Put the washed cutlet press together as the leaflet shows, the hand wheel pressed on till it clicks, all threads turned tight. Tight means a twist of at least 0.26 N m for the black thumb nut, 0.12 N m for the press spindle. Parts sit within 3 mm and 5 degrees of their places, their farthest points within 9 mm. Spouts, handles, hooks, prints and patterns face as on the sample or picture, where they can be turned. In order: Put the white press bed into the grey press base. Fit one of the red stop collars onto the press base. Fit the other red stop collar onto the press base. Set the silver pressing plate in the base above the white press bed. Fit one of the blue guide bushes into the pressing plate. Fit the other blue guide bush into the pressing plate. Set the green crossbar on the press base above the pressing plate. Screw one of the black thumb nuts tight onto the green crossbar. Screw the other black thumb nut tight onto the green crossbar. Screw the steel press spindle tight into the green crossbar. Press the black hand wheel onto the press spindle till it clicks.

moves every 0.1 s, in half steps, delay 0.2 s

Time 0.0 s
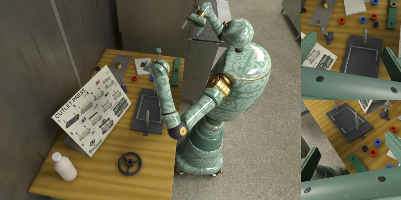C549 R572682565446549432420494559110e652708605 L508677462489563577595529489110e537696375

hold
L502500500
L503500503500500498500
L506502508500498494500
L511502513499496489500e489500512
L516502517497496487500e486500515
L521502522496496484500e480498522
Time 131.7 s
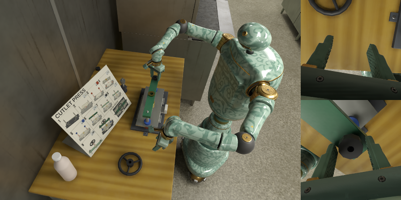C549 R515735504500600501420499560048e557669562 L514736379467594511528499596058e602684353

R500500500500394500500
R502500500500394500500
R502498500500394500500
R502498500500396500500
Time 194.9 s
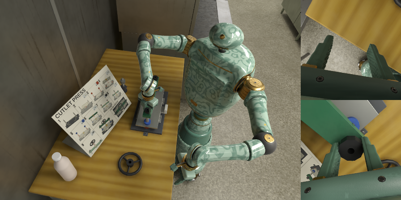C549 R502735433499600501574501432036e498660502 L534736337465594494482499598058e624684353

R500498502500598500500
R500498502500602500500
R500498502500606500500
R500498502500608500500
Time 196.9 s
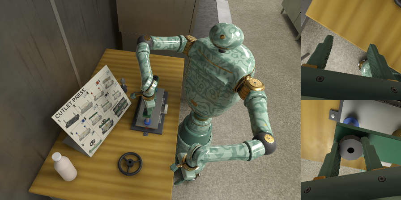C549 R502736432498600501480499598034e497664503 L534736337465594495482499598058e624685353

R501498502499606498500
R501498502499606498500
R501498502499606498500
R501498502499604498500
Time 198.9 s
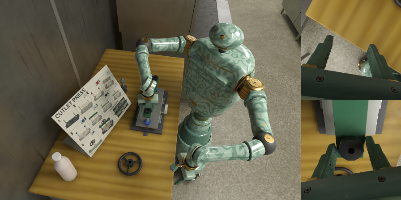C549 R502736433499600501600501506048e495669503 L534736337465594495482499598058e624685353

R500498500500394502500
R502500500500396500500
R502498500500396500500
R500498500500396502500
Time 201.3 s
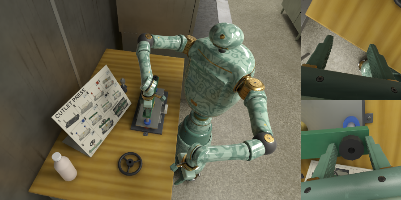C549 R502736433499600501507501400048e498661502 L534736337465594494482499598058e624684353

R501500502500410500500
R500500502500432500500
R500498500500466500500
hold
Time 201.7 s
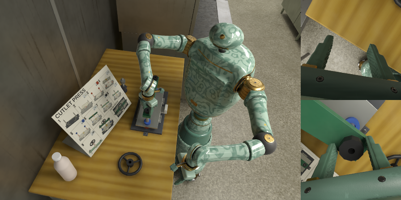C549 R502736433499600501569501428048e498660502 L534736337465594494482499598058e624684353

hold
R502500500500500500460
R500500500500500500460
R500500502500500500463
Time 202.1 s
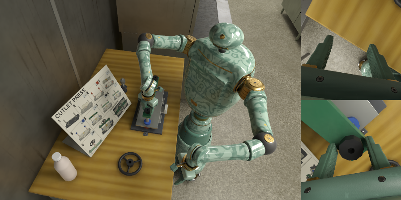C549 R502735433499600501575501434048e498660502 L534736337465594495482499598058e624684353

hold
R500500502500514500500
R500500502500540500500
R500500502500564500500
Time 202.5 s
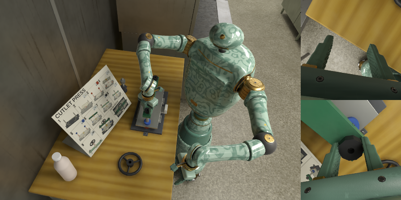C549 R502735433500600501575501434036e498660502 L535736337465594495482499598058e624684353

R500500502500580500500
R500500502500588500500
R500500502500590500500
R500500502500590500500
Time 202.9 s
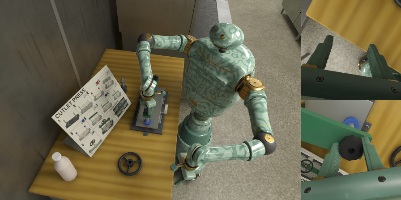C549 R502735433499600501542501409036e498660502 L535736337465594495482499598058e624684353

R500500502500590500500
R500500502500586500500e503494497
R500500502500578500500
R500500502500558500500
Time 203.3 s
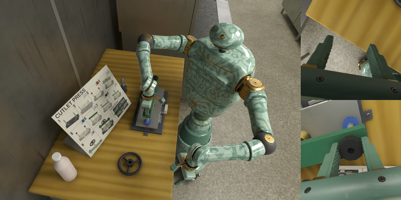C549 R502736432499600500478500402036e497661502 L535736337465594495482499598058e624684353

R499500504500530500500
hold
hold
R499500504502526499500
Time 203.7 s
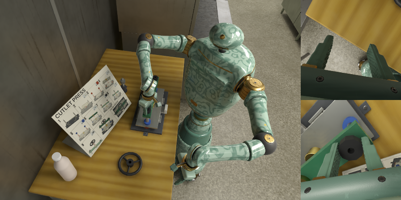C549 R502736432499600500439499421036e498660502 L535736337465594495482499598058e624684353

R499500504502556499500
R501500502500576500500
R501498504500584500500
R501498504500588498500
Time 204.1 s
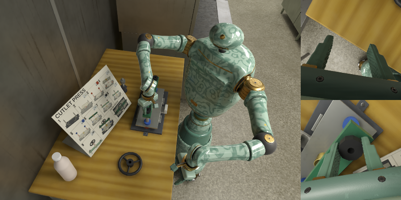C549 R502736432499600500420499440036e498661502 L535736337465594495482499598058e624684353

R501498504500590498500
R501498504500590498500
R501498504502588499500
R501498504500580498500
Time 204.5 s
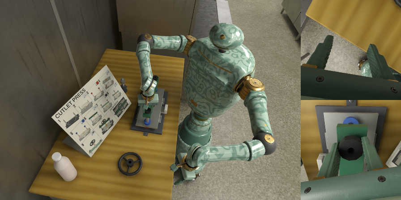C549 R502736432499600500400499501036e497661502 L534736336465594495482499598058e624684353

R501498502500568498500
R501498502500540498500
R501498502500514498500
hold
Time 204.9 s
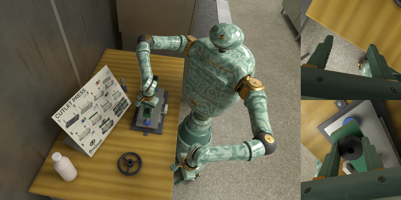C549 R502736432498600500413498549036e497662502 L534736336465594495482499598058e624684353

hold
R501498502500528498500
R501498502500556498500
R501498502500574498500
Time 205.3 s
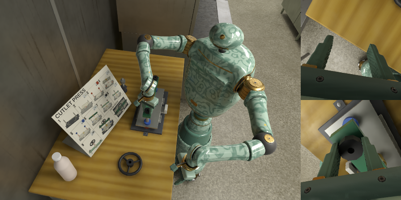C549 R502736432498600501418498557036e497662502 L534736337465594495482499598058e624684353

R501498502500584498500
R501498502499590498500
R501498502499590498500
R501498502498590500500
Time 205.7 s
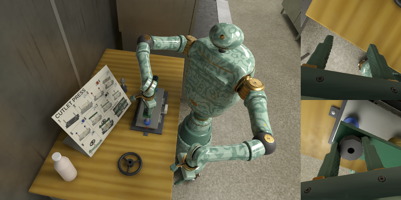C549 R502736432499600501454498589036e497663502 L534736337465594495482499598058e624684353

R501498502500588500500
R501498502500580498500
R501498502499568498500
R501498502500540500500
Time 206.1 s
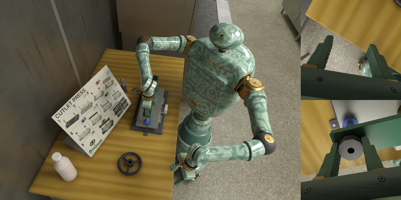C549 R502736432499600501526499597035e496664503 L534736337465594495482499598058e624684353

R501498502500516500500
hold
hold
R501498502500514500500
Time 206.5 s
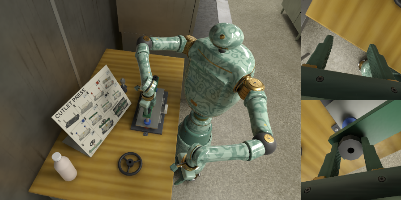C549 R502736432499600501549500587034e496665503 L534736337465594495482499598058e624684353

R501498502500526500500
R501498502500534500500
R501498502500534500500
R501498502500522500500
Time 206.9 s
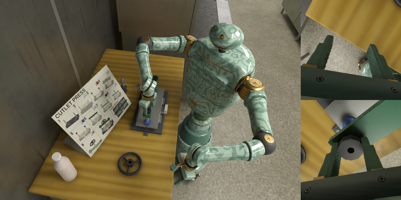C549 R502736432499600501558500581034e496666503 L534736337465594495482499598058e624684353

hold
hold
R501498502500522500500
R501498502500538500500
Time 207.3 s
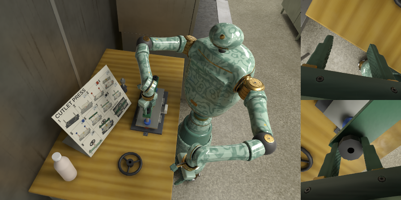C549 R502736432499600501567500574034e496666503 L534736337465594495482499598058e624684353

R501498502500546500500
R501498502500546500500
R501498502500548500500
R501498502500546500500
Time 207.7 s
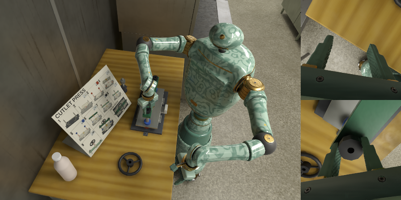C549 R502736432499600501580501561034e496666503 L534736337465594495482499598058e624684353

R501498502500534498500
hold
hold
R501498502500510500518 L492508508500490498503
